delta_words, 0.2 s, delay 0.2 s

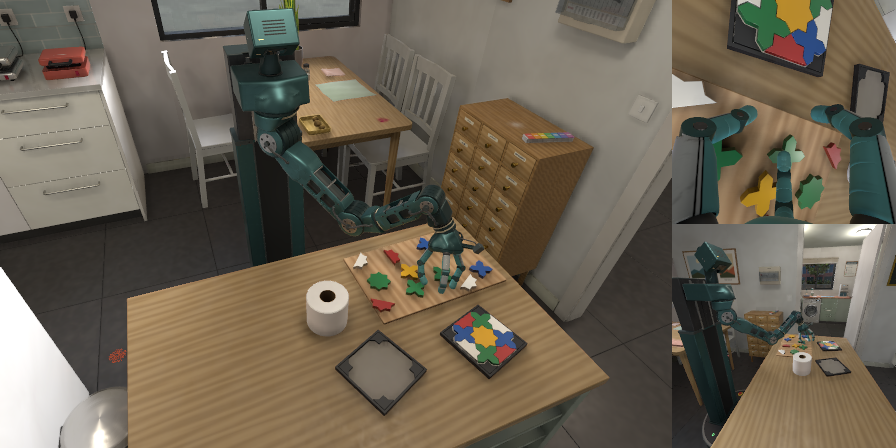R 314 850 775, -9 84 -54, -93 -27 -26, 72, tips 0 -44 153, 38 22 152, -38 22 152. Base. Camera 908, 2 64 77, 100 -3 0

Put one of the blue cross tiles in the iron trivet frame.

R right 60 up 13 away 32 tipaway 2 ccw 18 close 1t500501500i500500500m500500500 B500500500
